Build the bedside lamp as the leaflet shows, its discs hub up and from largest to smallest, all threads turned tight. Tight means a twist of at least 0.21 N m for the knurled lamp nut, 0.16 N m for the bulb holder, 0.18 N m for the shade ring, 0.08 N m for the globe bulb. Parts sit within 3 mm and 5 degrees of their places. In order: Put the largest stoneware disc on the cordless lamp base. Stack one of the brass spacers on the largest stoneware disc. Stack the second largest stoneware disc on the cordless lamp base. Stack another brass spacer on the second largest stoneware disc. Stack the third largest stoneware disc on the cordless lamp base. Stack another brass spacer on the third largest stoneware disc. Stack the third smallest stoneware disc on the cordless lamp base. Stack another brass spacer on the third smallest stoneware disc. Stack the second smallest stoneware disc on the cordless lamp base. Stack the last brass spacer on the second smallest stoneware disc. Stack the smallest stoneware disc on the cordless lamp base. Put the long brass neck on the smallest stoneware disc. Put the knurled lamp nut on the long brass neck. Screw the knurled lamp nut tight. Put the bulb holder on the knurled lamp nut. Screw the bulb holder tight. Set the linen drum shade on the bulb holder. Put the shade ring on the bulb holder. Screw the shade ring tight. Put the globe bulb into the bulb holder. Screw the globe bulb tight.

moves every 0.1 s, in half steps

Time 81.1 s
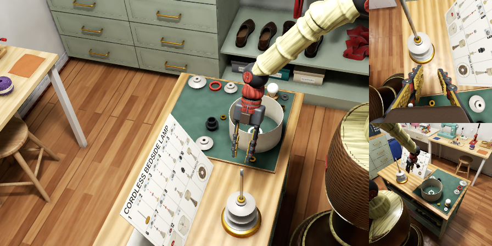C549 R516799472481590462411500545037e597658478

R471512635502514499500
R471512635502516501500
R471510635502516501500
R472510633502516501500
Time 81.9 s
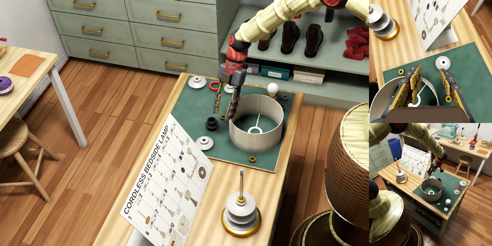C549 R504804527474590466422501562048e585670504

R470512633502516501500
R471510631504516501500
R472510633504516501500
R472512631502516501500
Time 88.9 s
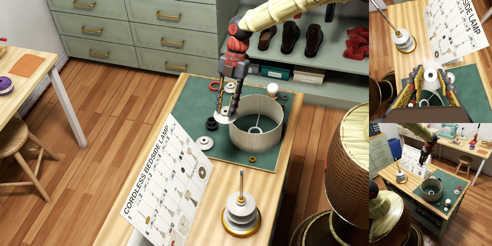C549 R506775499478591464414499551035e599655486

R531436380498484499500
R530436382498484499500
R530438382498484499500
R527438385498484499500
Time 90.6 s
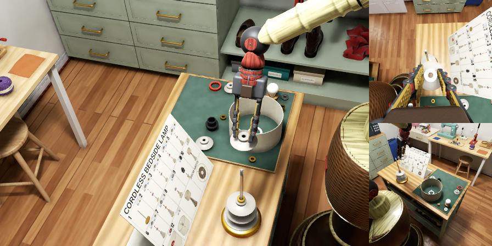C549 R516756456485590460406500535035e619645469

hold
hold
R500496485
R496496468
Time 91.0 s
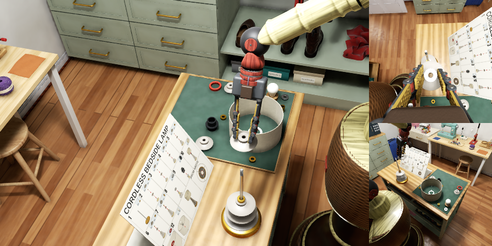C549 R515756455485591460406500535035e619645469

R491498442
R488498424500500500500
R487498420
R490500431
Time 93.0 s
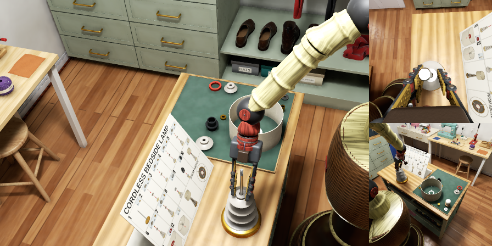C549 R512803435486591460406501535035e593662465

hold
hold
hold
hold
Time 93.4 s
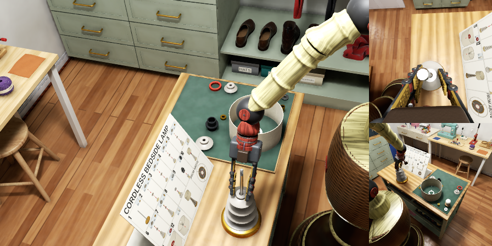C549 R511803435486591460406501535041e593662465

hold
hold
hold
R504496501
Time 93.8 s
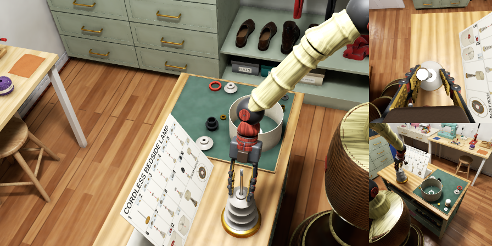C549 R511803435485591460406500535047e593662465

hold
hold
R508488515500502500500
R514478533500506500500
R522462562502510501500
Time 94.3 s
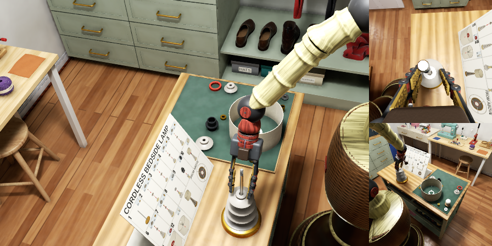C549 R512801438485591461407500537047e595661466

R523452589504516499500
R513454611505526497500
R494464621507536496500
R467484622508546492500
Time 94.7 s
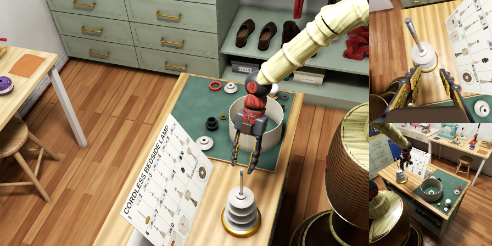C549 R515793458479592466415500552047e603655471

R445500618511552491491
R435512617511558491500
R433514616511560491500
R443514619509564488500
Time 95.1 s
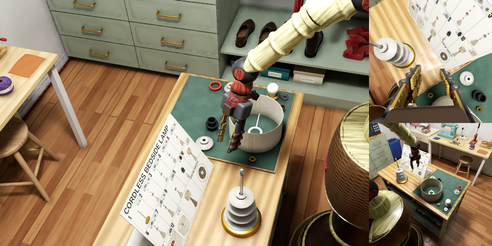C549 R503794482475595481441501581047e594656477

R454516624509566488500
R467518628508568488500
R479518631506568487500
R495518633506568487500
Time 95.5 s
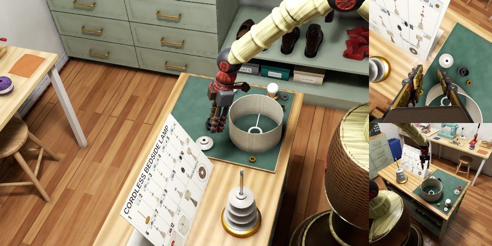C549 R495798508479598495484502599038e583659485

R509516633504568486500
R525516629502568486500
R536520626500566485500
R540534619497566487500
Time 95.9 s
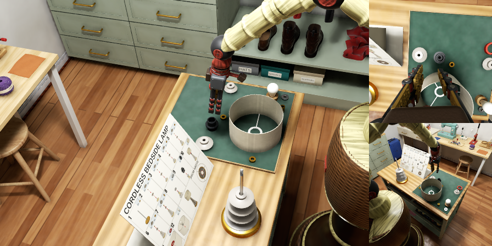C549 R500803534489599502531501595038e578664496

R538554610497564487500
R532580588497558489500
R524600563496552491500
R516602533498538493500
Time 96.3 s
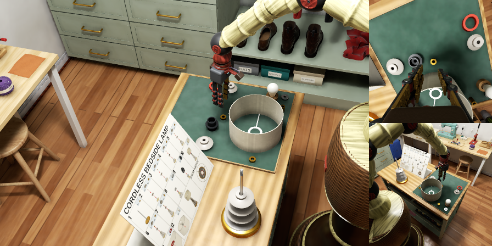C549 R506818553498600501566501575038e571675510

R509588513499526496500
R504562501501516498500
R502538499500510500500
R501514498
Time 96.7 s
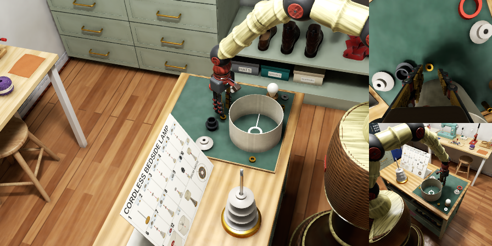C549 R507832555501600500576500565038e566685514

hold
hold
hold
hold
hold
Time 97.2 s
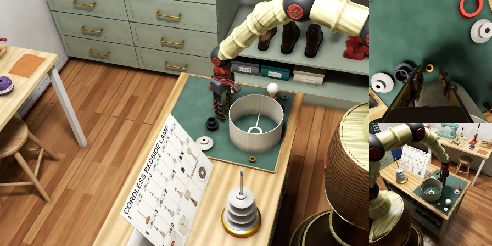C549 R507833555500600500576500565038e566686514

hold
R499496496
hold
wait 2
R501506498
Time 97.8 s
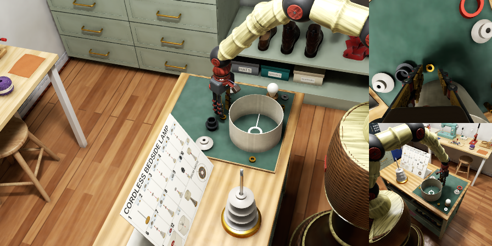C549 R507833554500600500576500565038e566686514

R499518498
R499532498
R499536498
R501530498
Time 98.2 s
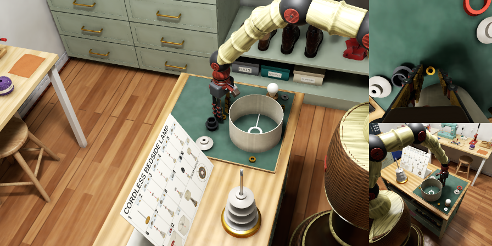C549 R506839554500600500576500565038e564690516

R501518498
hold
R503500497
hold
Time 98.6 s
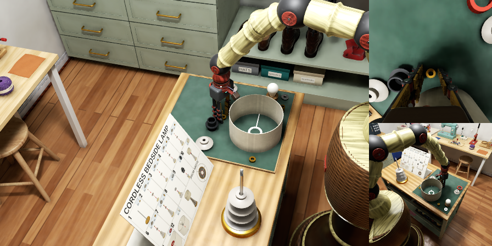C549 R506842554500600500576500565038e563692516

R502498499500500500482
R501496498
hold
Re488496505
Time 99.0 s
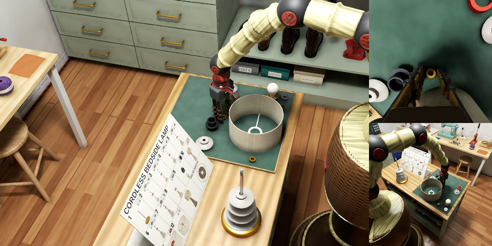C549 R506842554500600500576500565032e563692516

hold
hold
hold
hold
R502496499500500500495
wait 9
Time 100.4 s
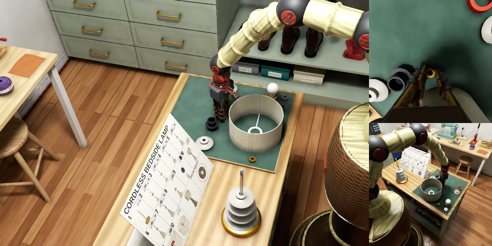C549 R506842554500600499576500565024e562692516

R501480498
R501458498
R501422498
R503396497
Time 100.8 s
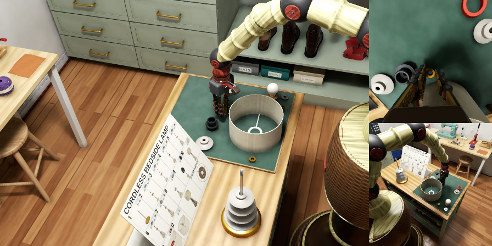C549 R506832554500600500576500565024e565686515

R503372497
R504368493
R502366484
R502370469
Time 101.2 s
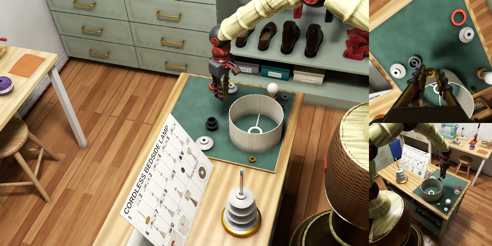C549 R506806553500600500576500564024e573670508

R505378445
R504390424
R506408402
R506428388
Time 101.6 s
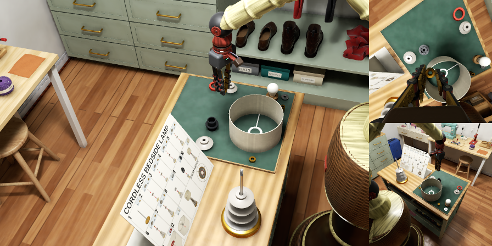C549 R507785537500600500576500564024e583657496

R506446377
R506458371
R507466369
R507468369498500499500
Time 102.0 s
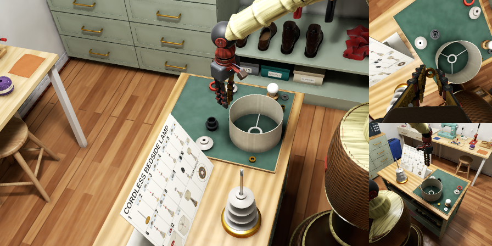C549 R507777511500600501576500565024e590649483

R509468370
R509468370
R509468370
R508468372
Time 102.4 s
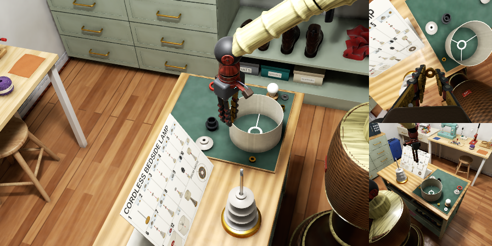C549 R508771484500600501576500565024e596645473

R508468372
R508468372
R508468372
R509470374
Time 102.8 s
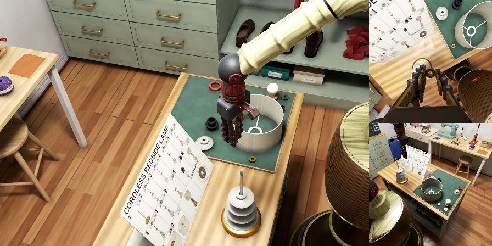C549 R509765458500600501576500565024e600642465

R508474388
R506480408
R505486437
R504492462
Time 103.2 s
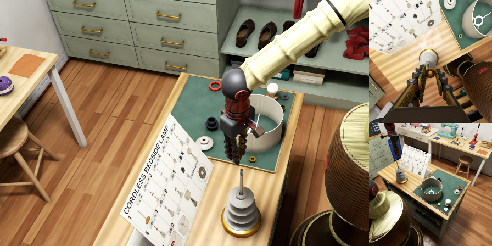C549 R509762441500600500576500565024e601642460

R505498483
R504498495
hold
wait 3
R505498505
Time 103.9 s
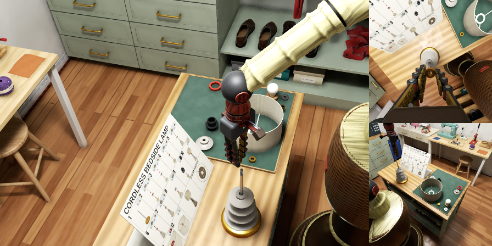C549 R509762439500600500576500564024e601642459

hold
hold
hold
hold
R508496486
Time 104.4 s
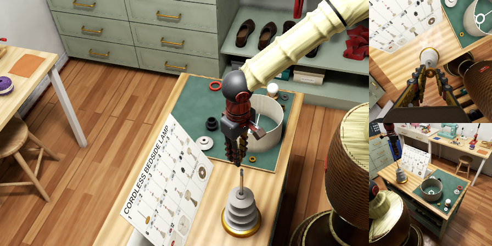C549 R509762440500600500576500564024e601642459

R514500473
R516512473
R511524484
R505530495
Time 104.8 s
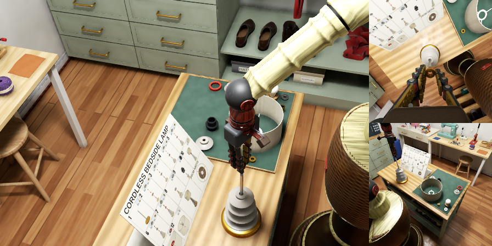C549 R512765435500600500576500565024e600642457

R502534501
R501552502
R502574501
R502596501
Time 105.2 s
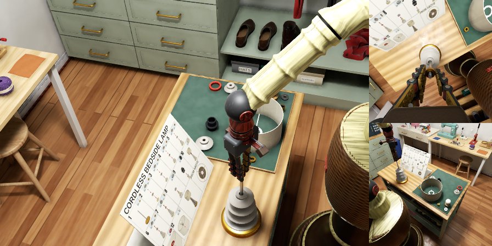C549 R511776434500600500576500564024e595646456

R502606501
R501598502
R503578503
R503548503
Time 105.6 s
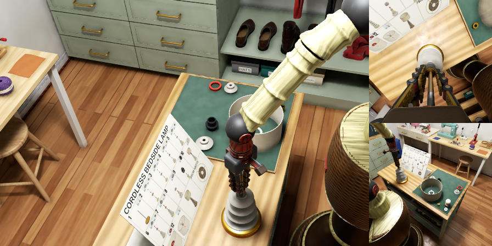C549 R512797434501600500576500565024e585653453

R501526502
R501508502
R502500501500500500513
hold
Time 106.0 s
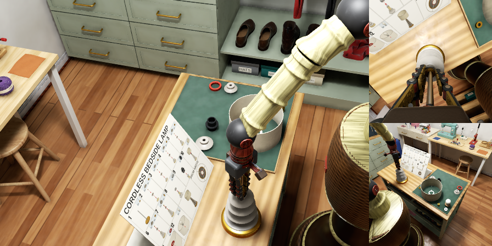C549 R512801434500600500576500565024e583655453

hold
hold
hold
R503496503
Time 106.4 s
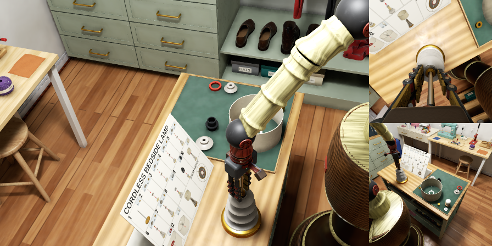C549 R511801434500600500576500565036e583655453

hold
hold
hold
R495486509
R486472519
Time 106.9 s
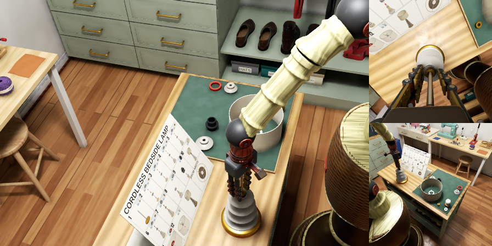C549 R511800435500600500576500565037e583655453

R472454540
R463446560
R459454582
R461474599500500500511
